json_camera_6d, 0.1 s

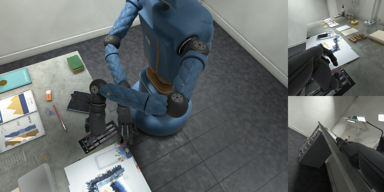R -83 183 1015, -5 88 47, 9 47 -88, 26, tips 58 103 74, 33 140 100, 6 152 101, -22 144 97. L -235 169 863, -47 59 66, -41 -80 43, 10, tips 17 -27 108, 25 -62 110, 6 -45 65, -13 -42 58. Camera 1672, 8 -54 -84
{"right": {"position": [-0.083, 0.183, 1.015], "rotation": [0.995, -0.004, 0.104, 0.094, 0.470, -0.878], "gripper": 0.026, "thumb": [0.058, 0.103, 0.074], "index": [0.033, 0.140, 0.100], "middle": [0.006, 0.152, 0.101], "ring": [-0.022, 0.144, 0.097]}, "left": {"position": [-0.235, 0.169, 0.863], "rotation": [-0.785, 0.067, -0.617, -0.409, -0.803, 0.434], "gripper": 0.010, "thumb": [0.017, -0.027, 0.108], "index": [0.025, -0.062, 0.110], "middle": [0.006, -0.045, 0.065], "ring": [-0.013, -0.042, 0.058]}}

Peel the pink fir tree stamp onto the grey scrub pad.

{"right": {"position": [-0.084, 0.184, 1.019], "rotation": [0.995, -0.003, 0.103, 0.091, 0.490, -0.867], "gripper": 0.011, "thumb": [0.058, 0.103, 0.074], "index": [0.034, 0.142, 0.097], "middle": [0.006, 0.143, 0.111], "ring": [-0.022, 0.143, 0.097]}, "left": {"position": [-0.256, 0.131, 0.893], "rotation": [-0.844, 0.015, -0.537, -0.311, -0.829, 0.466], "gripper": 0.000, "thumb": [0.018, -0.030, 0.107], "index": [0.025, -0.057, 0.108], "middle": [0.006, -0.045, 0.065], "ring": [-0.014, -0.042, 0.058]}}
